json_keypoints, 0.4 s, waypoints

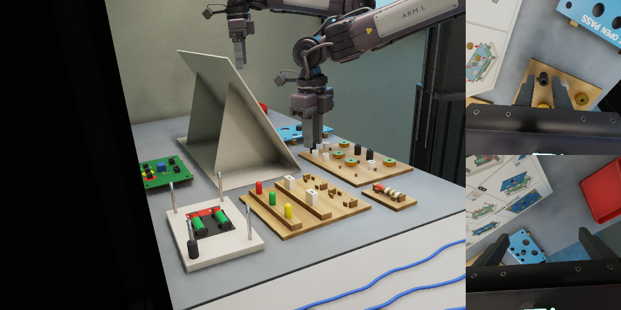R 429 -112 212, 0 0 -100, 0 -100 0, 110. L 249 132 40, -1 0 -100, -66 -75 0, 27. Base. Camera 334 938 322, 13 -93 -36, -99 -10 -9
{"right": {"points": [429.2, -111.7, 332.0, 428.9, -46.8, 211.9, 428.9, -176.8, 212.1]}, "left": {"points": [249.8, 131.9, 160.1, 233.4, 114.5, 40.2, 264.5, 149.6, 40.0]}, "base": [0.0, 0.0, 0.000]}

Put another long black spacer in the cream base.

{"right": {"points": [429.2, -111.6, 331.9, 429.0, -46.8, 211.8, 429.0, -176.8, 212.0]}, "left": {"points": [248.8, 131.8, 150.6, 234.9, 116.4, 30.5, 262.7, 147.8, 30.6]}, "base": [0.0, -0.1, 0.000]}
